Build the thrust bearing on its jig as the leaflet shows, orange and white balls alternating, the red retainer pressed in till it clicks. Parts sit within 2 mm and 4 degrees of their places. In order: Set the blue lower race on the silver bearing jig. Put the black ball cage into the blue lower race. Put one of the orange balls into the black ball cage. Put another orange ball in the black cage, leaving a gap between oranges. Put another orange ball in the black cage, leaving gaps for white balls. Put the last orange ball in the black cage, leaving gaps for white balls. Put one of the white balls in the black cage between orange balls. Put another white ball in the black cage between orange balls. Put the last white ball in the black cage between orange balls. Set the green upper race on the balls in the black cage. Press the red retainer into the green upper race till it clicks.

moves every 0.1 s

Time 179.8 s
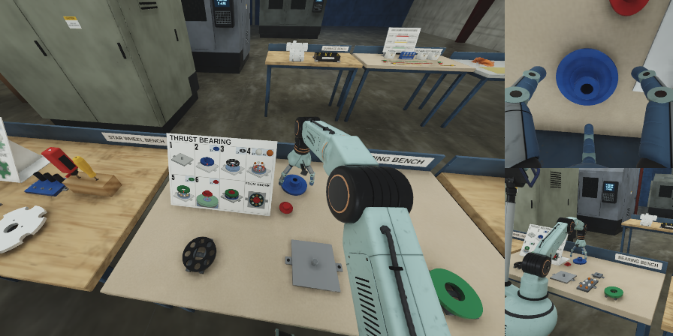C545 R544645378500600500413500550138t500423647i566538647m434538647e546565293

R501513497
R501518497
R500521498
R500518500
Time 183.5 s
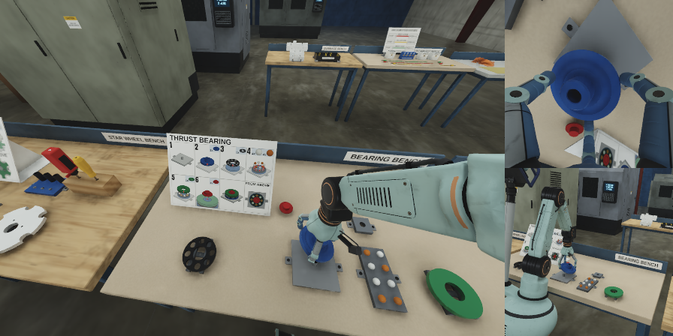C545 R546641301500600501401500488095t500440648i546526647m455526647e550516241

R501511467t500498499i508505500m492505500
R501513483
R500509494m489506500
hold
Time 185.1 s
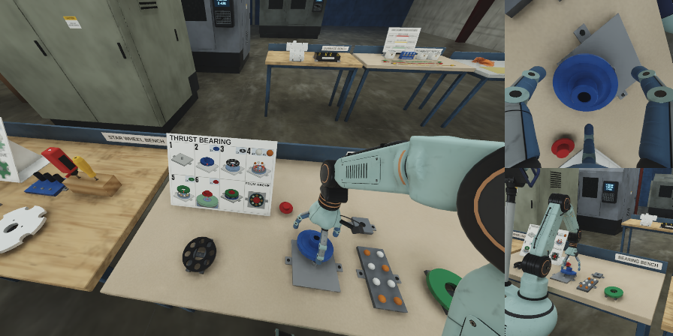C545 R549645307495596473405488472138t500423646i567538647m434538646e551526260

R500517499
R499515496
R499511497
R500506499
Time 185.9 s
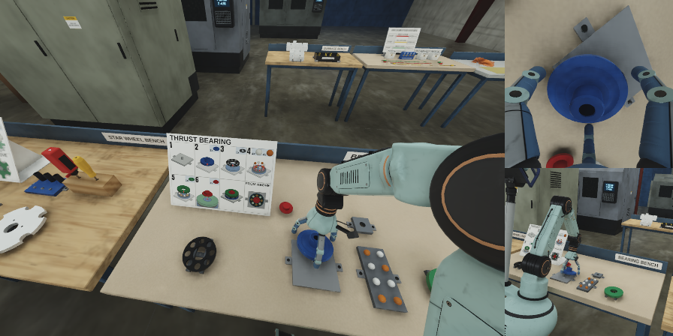C545 R549652306495596473405487472138t500423646i566538647m434538646e552529264

Rt500513500i490495500m511494500
Ri490495500m511494500
Rt500508500i492495500m504497500
Rt500493500i497498500
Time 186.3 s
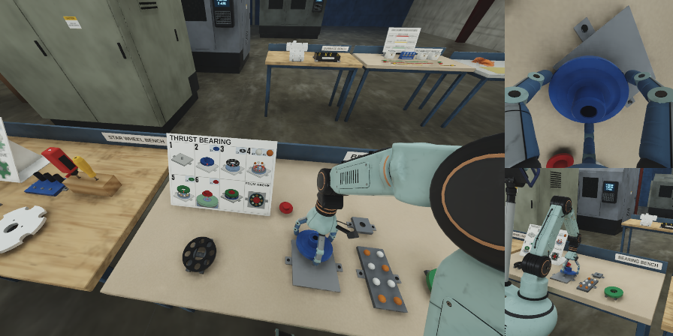C545 R549652306495596473405487472117t500434646i557534647m443534646e552529264

Rt500498501i495497501m507496501
Rt500504502i490494501m514492501
Rt500512502i483490501m519489501
hold
hold
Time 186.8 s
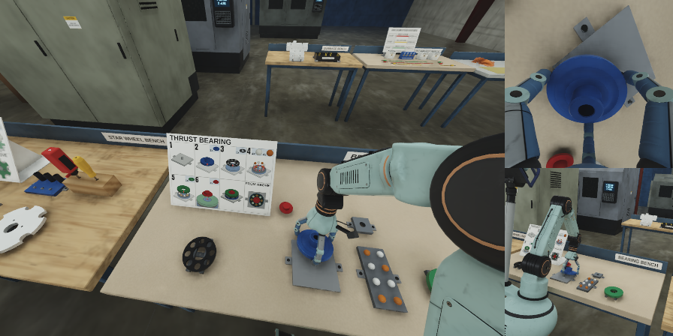C545 R549652306495596473405487472115t500431647i555531647m445531647e552529264

R500499500i484492501
R500491500501501499500
R500482498503502499500
R498473491508505498500
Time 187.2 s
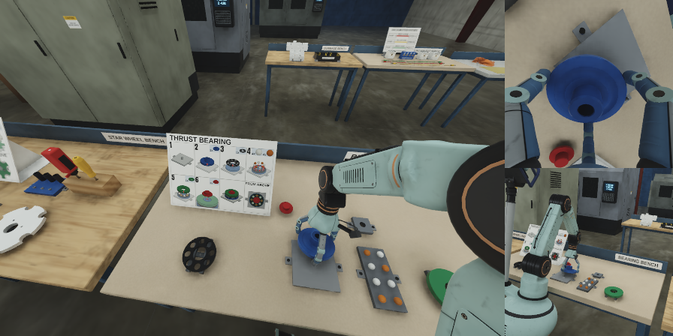C545 R549647305496597476404489474115t500431647i555531647m445531647e551526260

R496470482513507497500
R493482471515508496500
R492498465514508496500
R494510474509506498500
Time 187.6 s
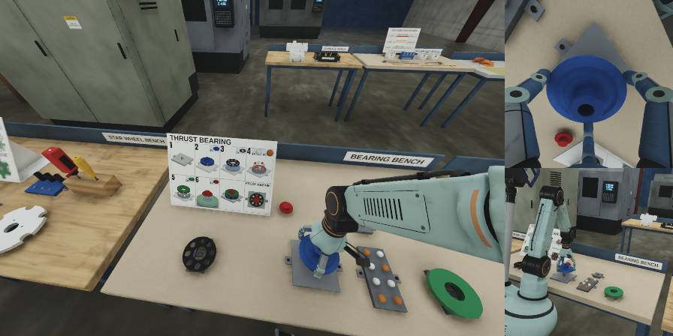C545 R546642294500600498401499484115t500431647i555531647m445531647e550516239

R497515487504503499500
R499511496
R500503499500501500500
Rm517493500
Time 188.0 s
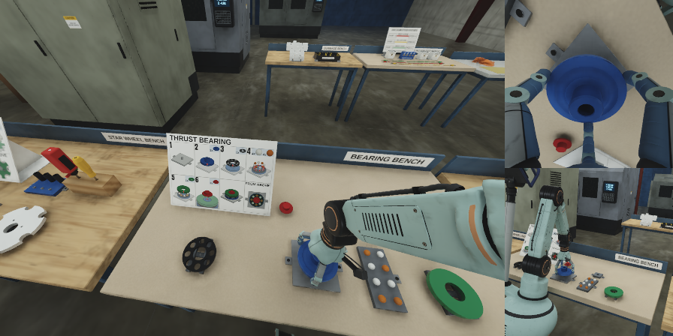C545 R546646292500600500401500486115t500431647i555531647m445531647e550515238

hold
R500500500
R499502500
R499503499
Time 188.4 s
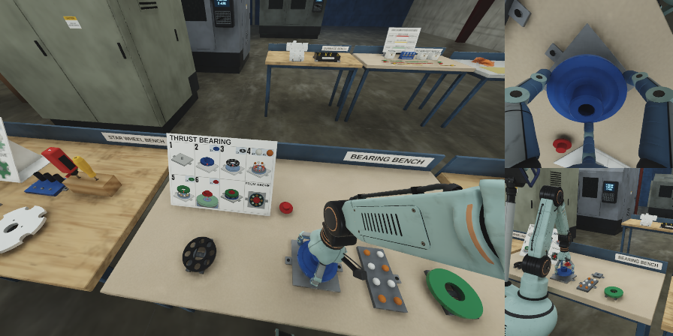C545 R546646292500600500401500486115t500431647i555531647m446531647e550515239

R499504499
R500504500
R500504500
R500504500
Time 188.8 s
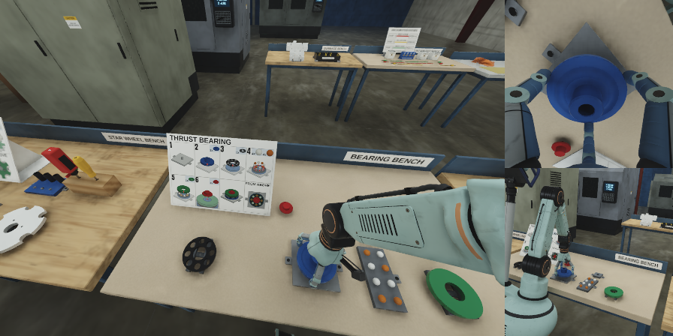C545 R546648292500600500401500486115t500431647i555531647m446531647e550516240

R500504500
R500504500
R500504500
R500504500
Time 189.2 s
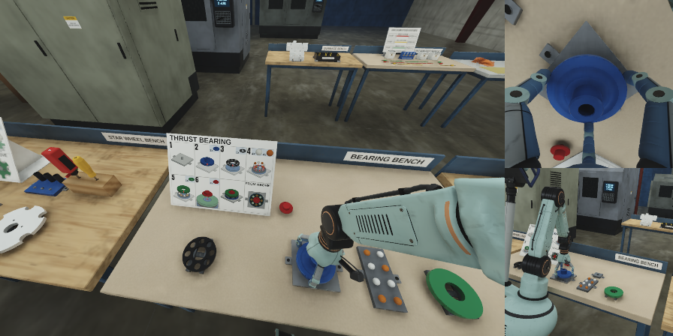C545 R546651292500600500401500486115t500431647i555531647m446531647e550517242

R500504499
R500504499i485491500
R500504500
R500504500
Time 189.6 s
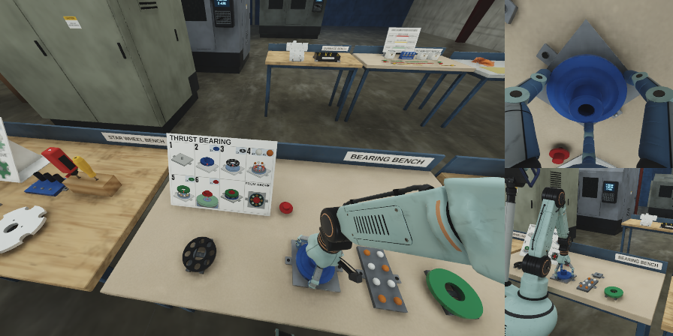C545 R546653292500600500401500486115t500431647i556531647m446531647e550518244

R500503500
hold
hold
R500499500500500500500m515492501
hold
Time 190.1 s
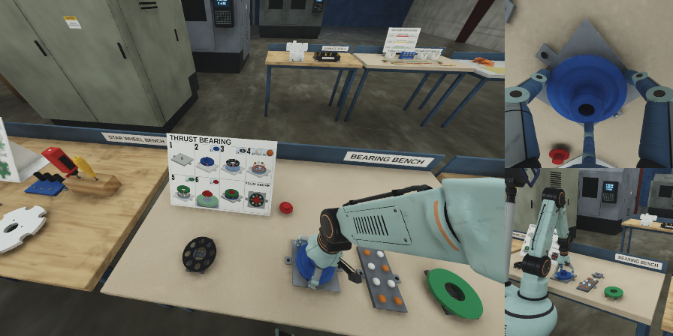C545 R546653292500600500401500486114t500431647i556531647m446531647e550518244

R500500500
hold
Rt500506501i490495501m509495501
Rt500501500i498499500m502499500
Rt500498500i502501500m498501500
Rt500496500i503502500m497502500
R500500500t500494500i506503500m492505500
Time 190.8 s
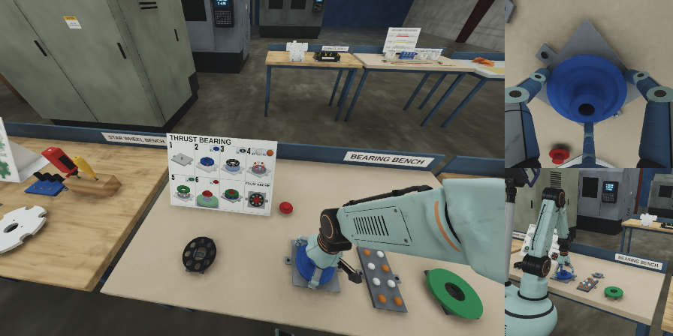C545 R546653292500600500401500486119t500428647i558532647m444532647e550518244

Ri506504500
Rt500500499i504503500
hold
R500498500
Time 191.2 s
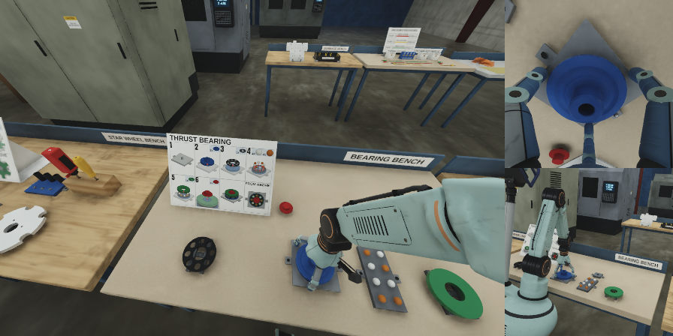C545 R546653292500600500401500486131t500426647i563536647m437536647e550518244

R500492500t500501500
R500484500
R500475500
R500471500
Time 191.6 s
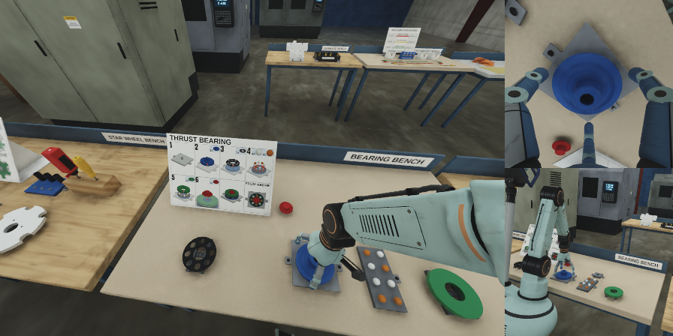C545 R546646292500600500401500486130t500427647i563536647m437536647e550515238

R500474500
R500482500
R500492500
hold
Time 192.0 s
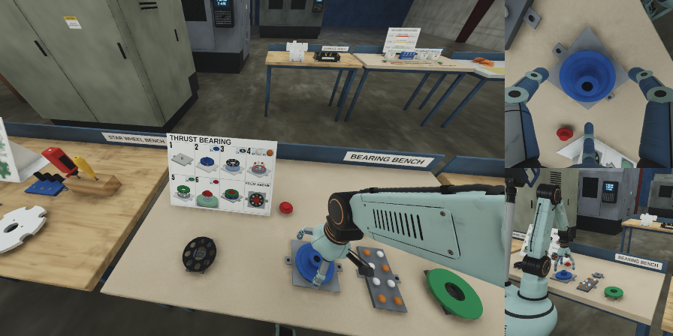C545 R546638292500600500401500486130t500427647i563536647m437536647e550513231

hold
B497501500
B488507500
B475515500
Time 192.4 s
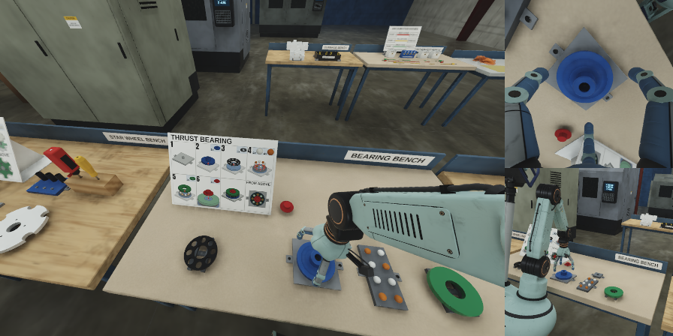C546 R545639291500600500401499486130t500427647i563536647m437536647e550513232

B464520500
B462521500
B469517500
B484509500
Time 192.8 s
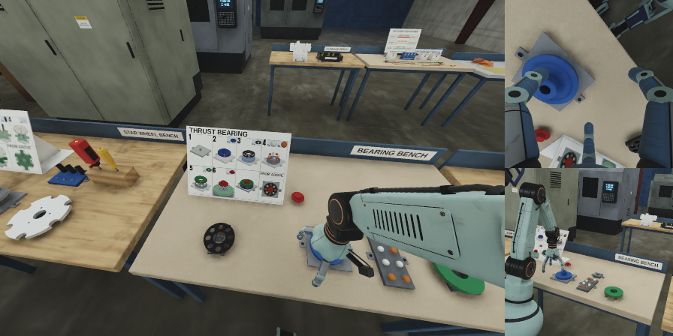C545 R546638292500600500401500486130t500427647i563536647m437536647e552513233

hold
hold
hold
hold
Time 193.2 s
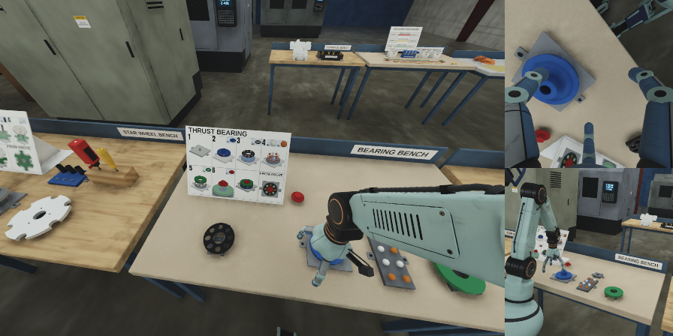C545 R546638292500600500401500486130t500427647i563536647m437536647e550513231

hold
hold
R499492501501500500500
R494484502503499500500
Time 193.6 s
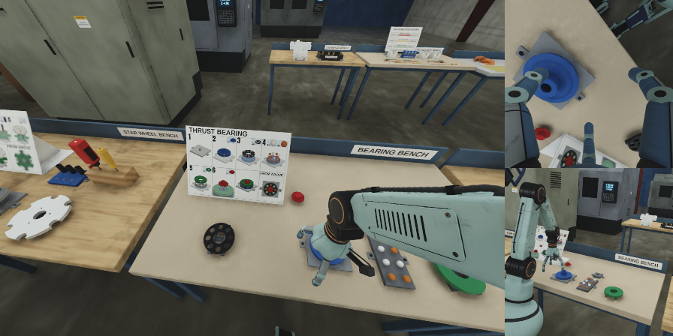C545 R545636292500600501401500486130t500427647i563536647m437536647e550513230

R480483507506498501500
R466487513509497501500
R457492517511496502500
R455497517512496504500
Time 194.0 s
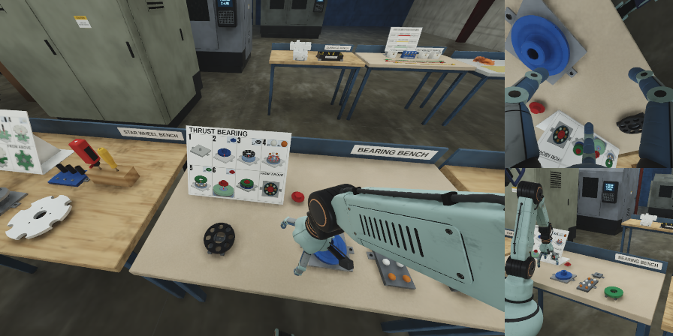C545 R530631298498599515402501481130t500427647i563536647m437536647e550512226

R454500517512496505500
R454502517510495505500
R453502516506494504500
R452502516503494503500
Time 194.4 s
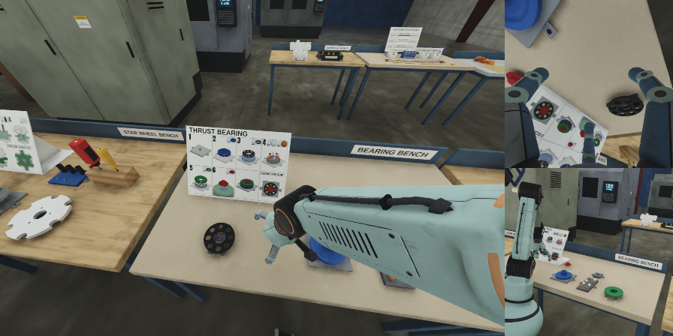C545 R510631305491596526403498474130t500427647i563536647m437536647e547513231

R451502514500495502500
R450502512497495501500
R450502509493495499500
R451503507490495497500
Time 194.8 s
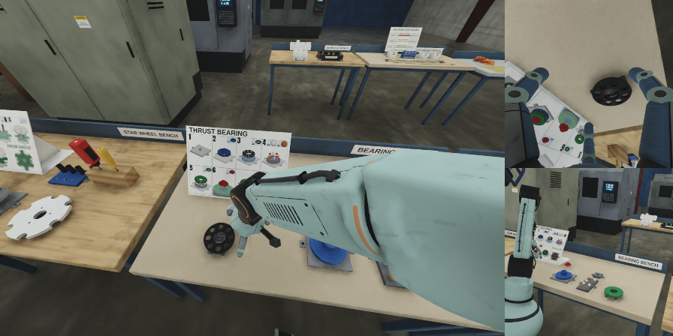C545 R488632310490598518406497467130t500427647i563536647m437536647e537517242

R451505506489495495500
R452509506489495495500
R459518504491496495500
R467526503492497495500
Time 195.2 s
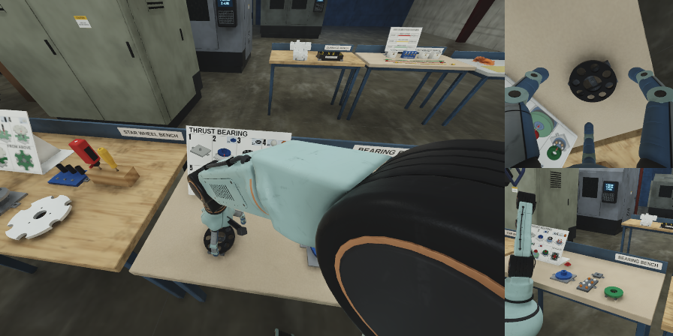C545 R469638311498600503408500462130t500427647i563536647m437536647e522526255

R481526502
R493521501499500499500
R500511499500500500500
hold
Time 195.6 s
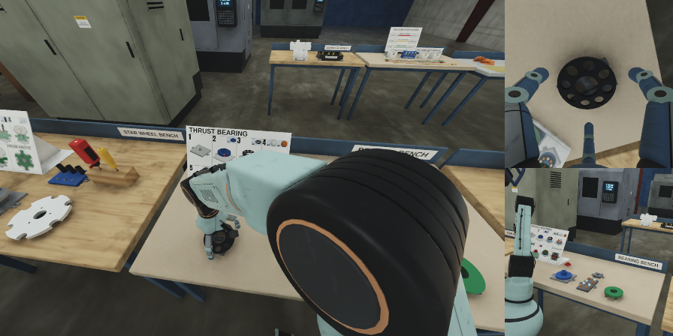C545 R466645311500600500408500461130t500427647i563536647m437536647e515533261

hold
hold
R499509502
R499517503
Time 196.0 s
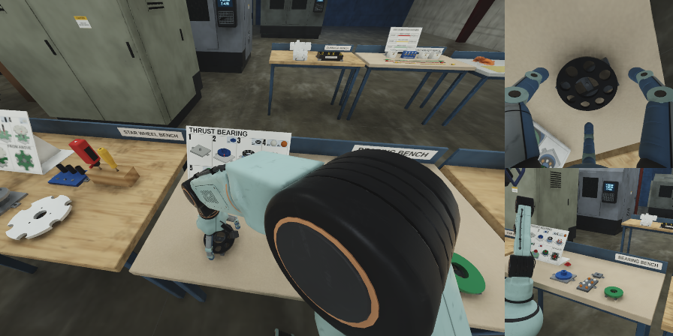C545 R466648312500600500408500461130t500427647i563536647m437536647e515533262

R499519502
R499516501
R500509500
R500503500
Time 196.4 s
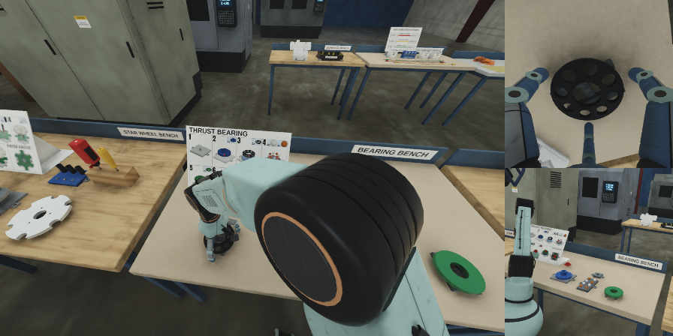C545 R465653312500600500408500461130t500427647i563536647m437536647e513536264

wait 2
Rt500506500i496498500m505497500
Rt500512500i491495500m510494500
Ri491495500m510494500
Rt500508500i491495500m509495500
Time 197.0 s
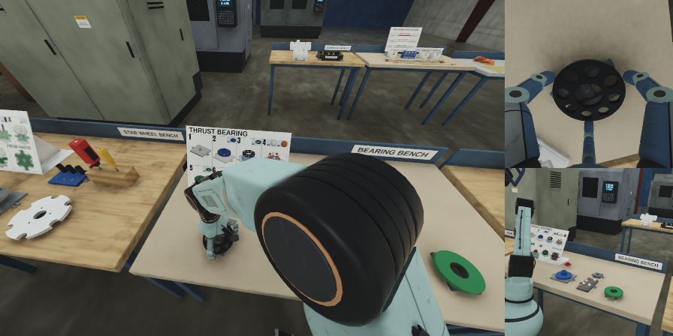C545 R465653312500600500408500461110t500438647i555531647m446531647e513536264

Rt500505500i497499500m504498500
Rt500499500i500501500m501500500
Rt500497501i495497501m506496501
Rt500502501i488493500m512492500
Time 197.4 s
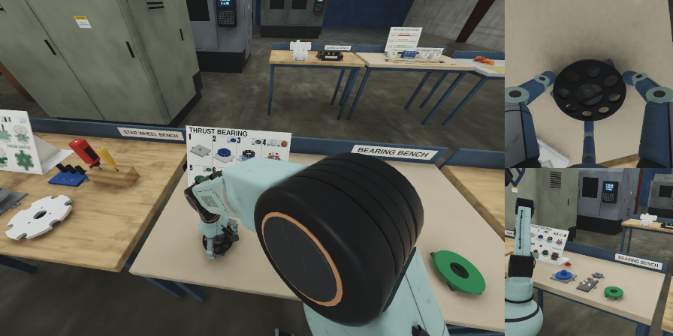C545 R465653312500600500408500461108t500437647i554531647m448530647e513536264

R500499500t500507501i484491500m516491500
R500492500
R502483500
R513475499500503500500
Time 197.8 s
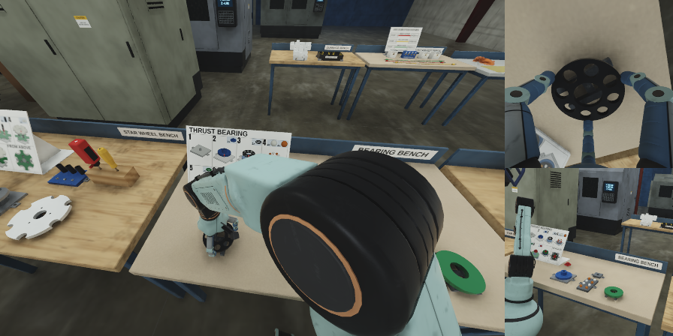C545 R466648312500600500408500461105t500437647i553529647m449528647e514535263

R525473498500506500500
R538477498500509500500
R546485497499512500500
R550492497499515500500
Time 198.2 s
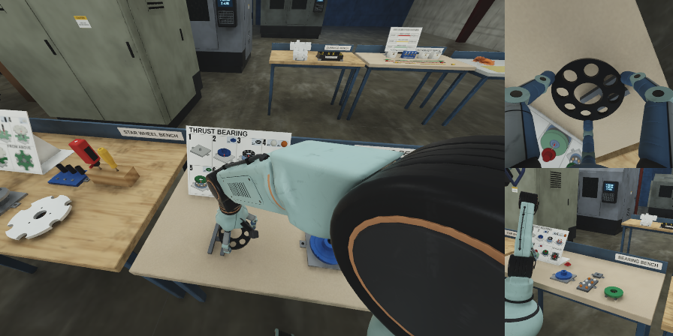C545 R483640311499600500403499476105t500437647i553529647m449528647e525527257

R550496497500516499500
R550497497500517499500
R549498497500517500500
R549498497500518500500
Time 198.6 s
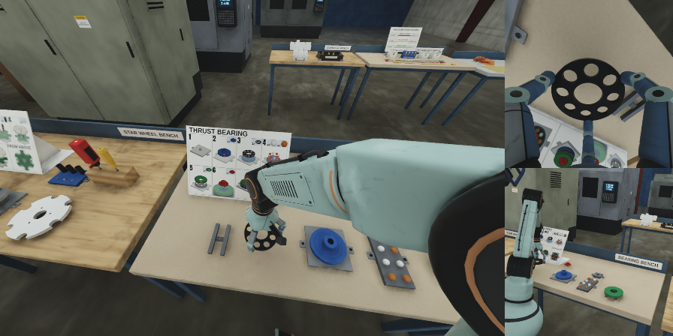C545 R505639310499600500400499502105t500437647i553529647m449528647e536521251

R548498497500518499500
R547498497499517499500
R548498497499517499500
R549498497500517499500
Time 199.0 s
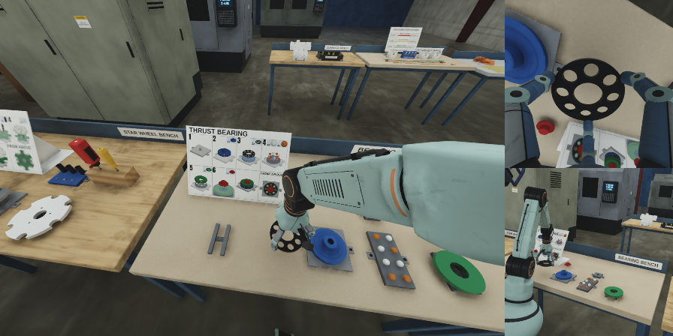C545 R526638309499600500404499528105t500437647i553529647m449528647e544519247

R550498496500516499500
R551498497500515499500
R550499497500513499500
R550501497500510499500
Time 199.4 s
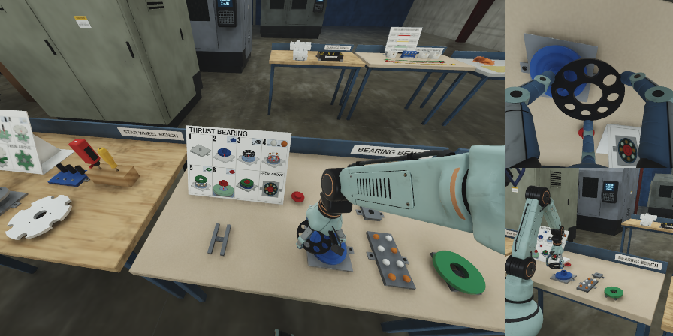C545 R548637307499600500412499548105t500437647i553529647m449528647e550517243

R545504497500506499500
R532509498500503499500
R518512499
R507509500
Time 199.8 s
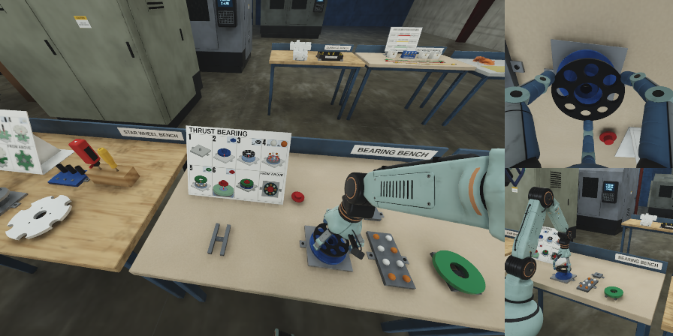C545 R561641306500600500414500552105t500437647i553529647m449528647e553518244

R502503500
hold
hold
hold
R500502499
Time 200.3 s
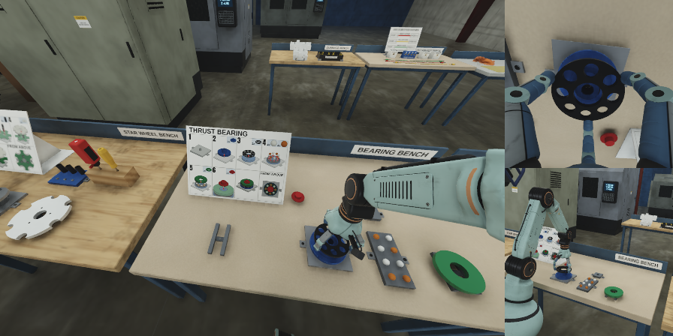C545 R561642306500600500414500551105t500437647i553529647m449528647e553518245

R501504498500499500500
R501505499
R501505500
R500505500
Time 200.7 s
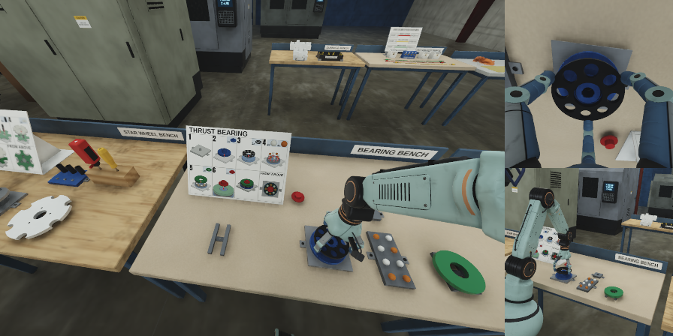C545 R561644306500600500414500551105t500437647i553529647m449528647e554519246

R500505500
R500505500
R500505500
R500505500
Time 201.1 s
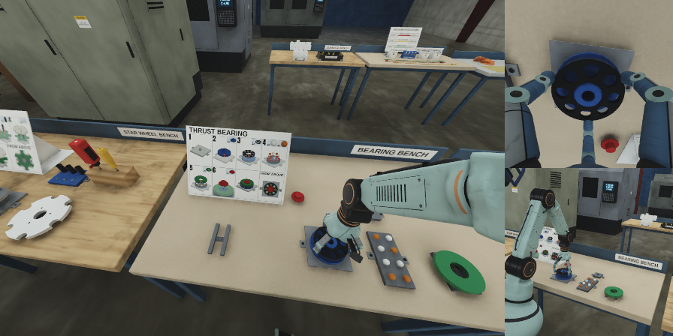C545 R561646306500600500414500551105t500437647i553529647m449528647e554520248

R500505500
R500505500
R500506500
R500506500
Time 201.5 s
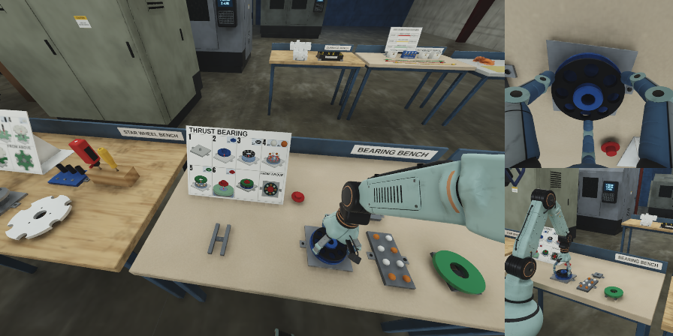C545 R561648306500600500414500551105t500437647i553529647m449528647e554520249

R500505500
R500505499
R500505499
hold
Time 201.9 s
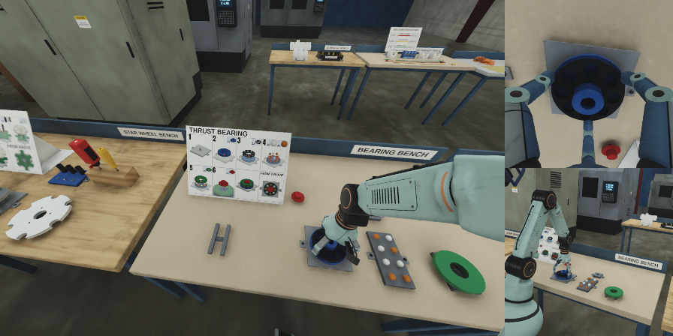C545 R561650306500600500414500551105t500437647i552529647m449528647e554521251

R500500500i487493501
hold
R500500500
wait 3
Rt500504500i493496500m507497500
Rt500501500i500500501m500500501
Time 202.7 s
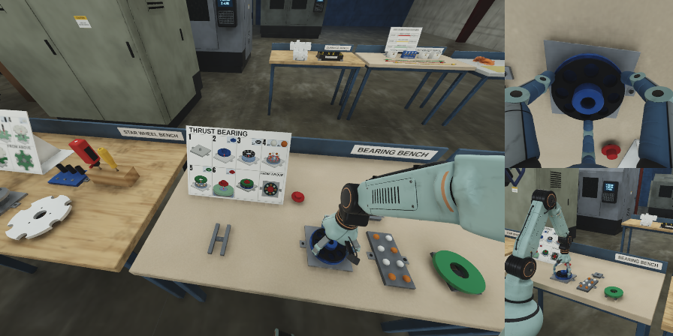C545 R561650306500600500414500551106t500437647i553529647m449528647e554521250

Rt500498500i502501500m498501500
Rt500496500i504502500m496502500
Rt500495500i504503500m494504500
Rt500497499i505504499m494505499
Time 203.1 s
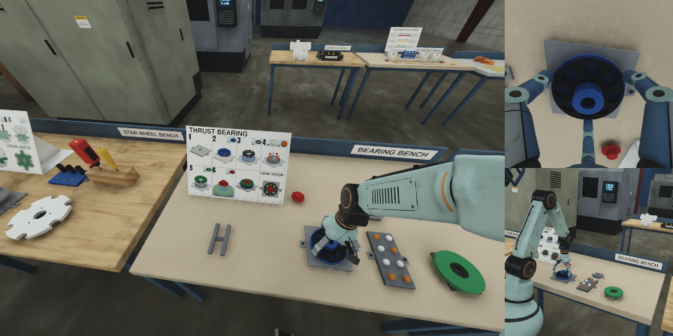C545 R561650306500600500414500551114t500433647i556531647m445530647e554521250

Rt500500499i503503499m497503499
Ri500501499
R500497500t500501500
R500492500i499500500
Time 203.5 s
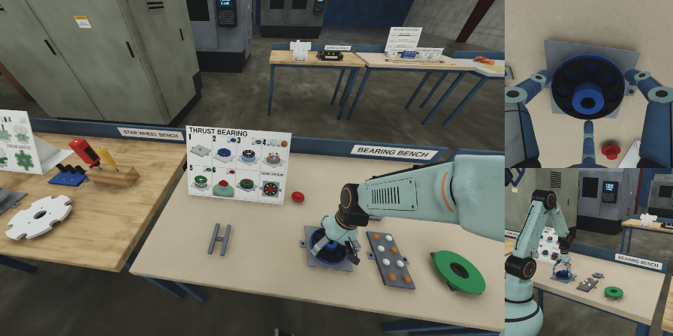C545 R561649306500600500414500551118t500433646i558533647m442533646e554521250

R500485500
R500477500
R500476500
R501480500
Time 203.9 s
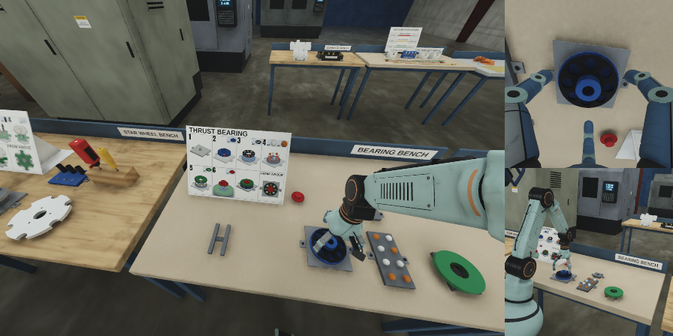C545 R561641306500600500414500551118t500433647i558533647m442533646e553518244

R501487501
hold
R499499500
hold
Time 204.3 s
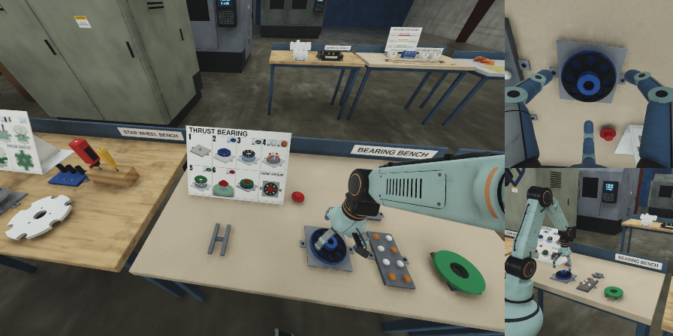C545 R561637306500600500414500551118t500433647i558533647m442533646e553517242

R500500500
R505500501t500512500i489494500m511494500
R514500502
R525501504t500511500i490494500m511494500
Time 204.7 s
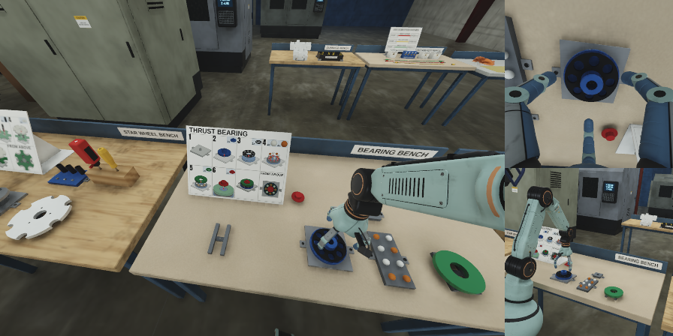C545 R564637306500600500414500551102t500441647i551529647m449529646e554517242

R537501506500501500500t500505500i490494500m511494500
R546501507500502500500t500503500i489494500m511494500
R549501508500502500500t500504500i490494500m511494500
R551501508500502499500t500507500i490494500m511494500
